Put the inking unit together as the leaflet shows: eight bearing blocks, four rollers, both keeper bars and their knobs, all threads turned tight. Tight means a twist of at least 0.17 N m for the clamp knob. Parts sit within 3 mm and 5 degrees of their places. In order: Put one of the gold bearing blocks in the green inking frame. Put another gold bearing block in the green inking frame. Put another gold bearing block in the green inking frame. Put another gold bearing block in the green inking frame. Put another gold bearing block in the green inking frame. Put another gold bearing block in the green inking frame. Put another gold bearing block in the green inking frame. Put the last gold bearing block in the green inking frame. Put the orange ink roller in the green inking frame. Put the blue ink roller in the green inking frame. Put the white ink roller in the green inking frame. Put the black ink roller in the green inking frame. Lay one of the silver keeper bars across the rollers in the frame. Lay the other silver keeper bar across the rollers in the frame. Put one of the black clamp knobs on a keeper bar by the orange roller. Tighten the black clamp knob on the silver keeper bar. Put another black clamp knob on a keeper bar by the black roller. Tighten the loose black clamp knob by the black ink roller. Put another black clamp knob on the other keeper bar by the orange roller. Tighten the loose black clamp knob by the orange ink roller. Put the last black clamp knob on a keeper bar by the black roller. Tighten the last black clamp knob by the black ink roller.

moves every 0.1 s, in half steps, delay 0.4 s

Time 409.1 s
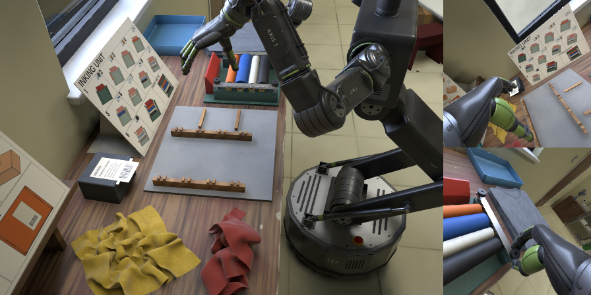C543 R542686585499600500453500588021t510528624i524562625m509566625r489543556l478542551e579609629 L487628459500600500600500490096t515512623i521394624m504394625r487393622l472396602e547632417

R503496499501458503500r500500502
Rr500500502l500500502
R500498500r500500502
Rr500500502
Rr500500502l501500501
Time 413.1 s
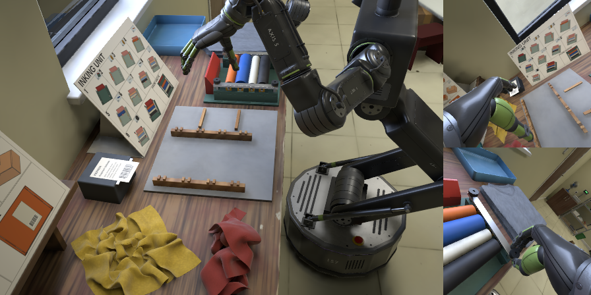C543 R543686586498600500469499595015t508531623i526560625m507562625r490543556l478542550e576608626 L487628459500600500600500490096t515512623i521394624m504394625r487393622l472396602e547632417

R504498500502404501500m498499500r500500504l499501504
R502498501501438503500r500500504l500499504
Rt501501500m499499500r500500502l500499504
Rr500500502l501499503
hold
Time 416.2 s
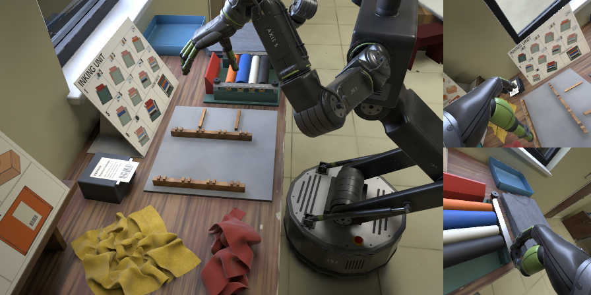C543 R542686585498600500448499586012t504533622i525556624m509564625r490541557l478541552e578609629 L487628459500600500600500490096t515512623i521394624m504394625r487393622l472396602e547632417

hold
Ri494482492r500501500
R500496500i493481491m498479489
Rt513519494i496489496m499490496
Rt498500500i504496499m502503501r500499500
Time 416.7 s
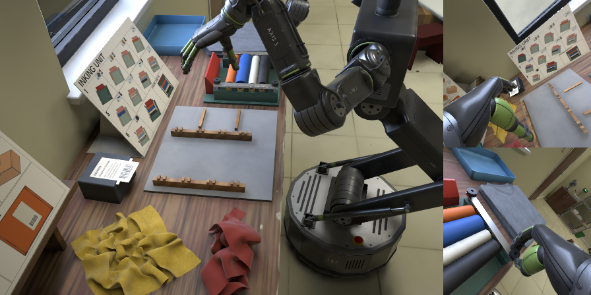C543 R543686586499600500473499596011t504534622i526558624m508562625r490542556l478542551e575609625 L487628459500600500600500490096t515512623i521394624m504394625r487393622l472396602e547632417

Rt495497500i508498499m503514505
Rt496495500i503499499m502514504
Rt501488500i501508499m502518502r500499502l500499501
Rt507474501i499521500m501527501r500500504l501497503
Rt509476501i499523500m500525500r500499504l500499504
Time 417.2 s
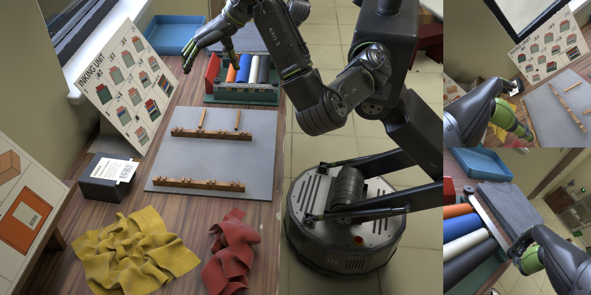C543 R544686586499600501474499597008t509534622i523563626m505551621r490543556l478542551e576609625 L488627459500600500600500490096t515512623i521394624m504394625r487393622l472396602e547633417

Rt507486501i498515500m499513500r500499507l500499503
Rt504497501i498505500m499501500r500499505l500501504
Rr500499505l501499504
R502498501500498500500r500500502l501499504
R502498501500494500500
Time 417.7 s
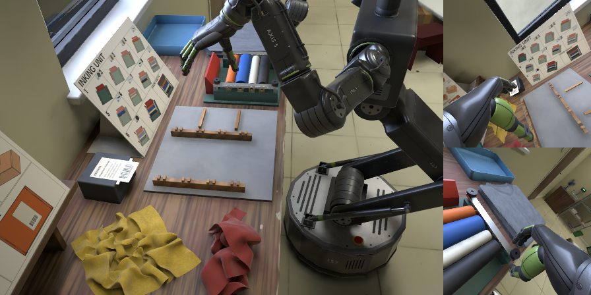C543 R542686585499600500474500597061t512509623i526583625m507587625r490541560l478540554e575609625 L487628459500600500600500490096t515512623i521394624m504394625r487393622l472396602e547632417

R502494501499490502500
R502488501499484502500
R502478501500486500500
R502468501
R502454501
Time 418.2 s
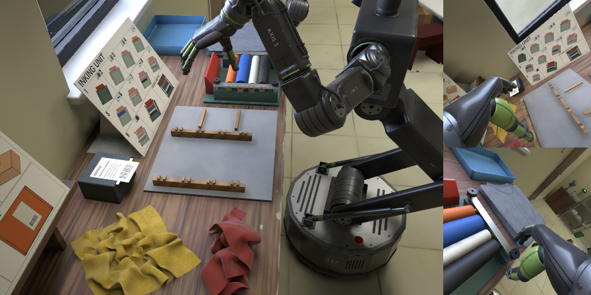C543 R542686585499600500472500596061t515508624i524585625m506585625r490540566l479539559e576609626 L487628459500600500600500490096t515512623i521394624m504394625r487393622l472396602e547632417

R502440501e530468501
R503432502e542450492
R503428502e543450490
R504426500e536462493
R502428501e538460490
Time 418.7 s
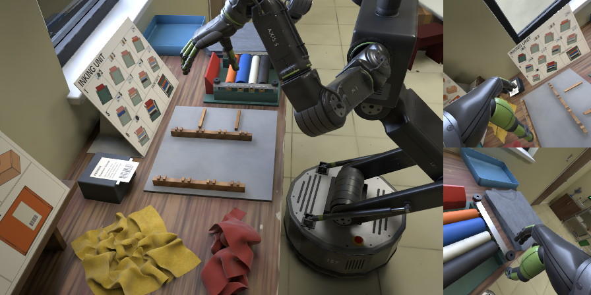C543 R542677585499600500464500593061t515508624i524585625m506585625r490540566l479539559e581604627 L487628459500600500600500490096t515512623i521394624m504394625r487393622l472396602e547633417

R502446501e534462485
R502472501e519478490
Re505494496
hold
hold
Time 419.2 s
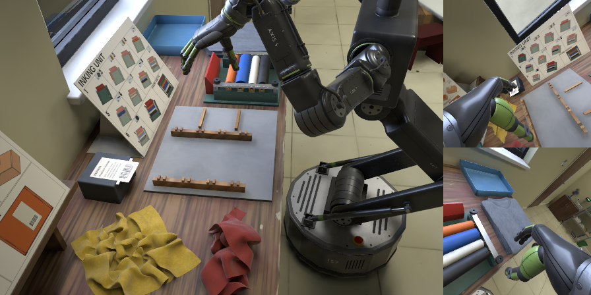C543 R543658585499600500464500593061t515508624i524585625m506585625r490540566l479539559e592592625 L487628459500600500600500490096t515512623i521394624m504394625r487393622l472396602e547633417

hold
hold
hold
hold
hold
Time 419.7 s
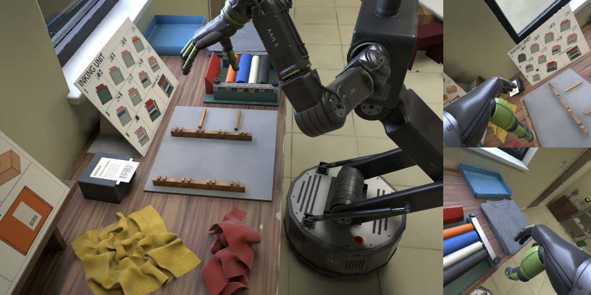C543 R543657585499600500464500593061t515508624i524585625m506585625r490540566l479539559e593591624 L487628459500600500600500490096t515512623i521394624m504394625r487393622l472396602e547633417

hold
hold
hold
hold
hold
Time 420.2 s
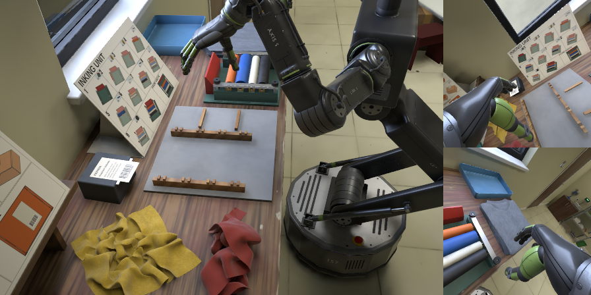C543 R543657585499600500464500593061t515508624i524585625m506585625r490540566l479539559e593591624 L487628459500600500600500490096t515512623i521394624m504394625r487393622l472396602e547633417

done
